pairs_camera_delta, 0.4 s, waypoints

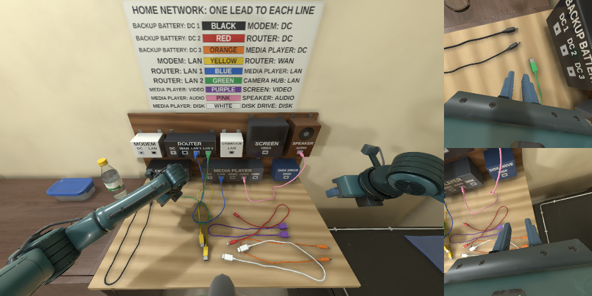R 343 136 463, 0 43 90, 100 0 0, 30. L -226 202 627, -41 56 72, 51 -52 69, 17. Base. Head 0 34. Camera 589, 0 -83 -56

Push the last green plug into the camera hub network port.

R: position x=+0 y=-1 z=+0 | L: position x=-5 y=-20 z=+67 rotation rx=-1.8 ry=-1.8 rz=-0.2 grip=+18 | base forward=+0 left=+0 turn_left=+0.0
